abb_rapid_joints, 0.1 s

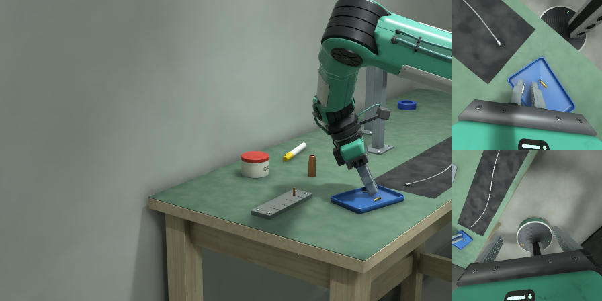R joints 116 12 -91 80 -66 98 -111, 578 24 311, 0 0 -100, 0 -100 0, 110. L joints -40 116 9 96 138 -61 71, 487 482 21, -11 -41 -90, -97 26 0, 18. Torso joints 581. Camera -1054 969 599, 95 -10 -29, -11 -99 -1
T_ROB_R: MoveAbsJ [115.6,11.9,-91.4,79.8,-65.9,98.1,-110.7], vmax, fine, tool0;
T_ROB_R: g_MoveTo 110.0;
T_ROB_L: MoveAbsJ [-40.0,115.8,9.1,96.1,138.4,-61.2,71.0], vmax, fine, tool0;
T_ROB_L: g_MoveTo 18.0;
Set_torso [580.6];

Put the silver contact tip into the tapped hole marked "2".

T_ROB_L: MoveAbsJ [-40.2,115.8,9.2,96.0,138.4,-61.2,70.9], vmax, fine, tool0;
